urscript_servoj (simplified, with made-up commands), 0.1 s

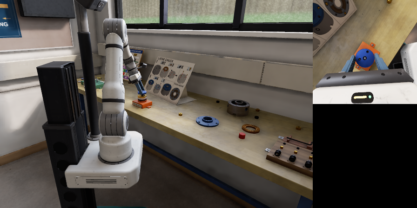R joints -90 17 106 -26 62 110, 149 472 962, 39 -5 -92, -11 -99 1, 58. Torso joints 397. Base. Camera 244 -782 1357, 0 93 -36, 100 0 1
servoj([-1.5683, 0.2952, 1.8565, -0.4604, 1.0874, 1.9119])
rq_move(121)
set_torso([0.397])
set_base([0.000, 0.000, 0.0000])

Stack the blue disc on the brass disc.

servoj([-1.5692, 0.3079, 1.8711, -0.4667, 1.0636, 1.9263])
rq_move(145)
set_base([0.000, 0.000, -0.0003])
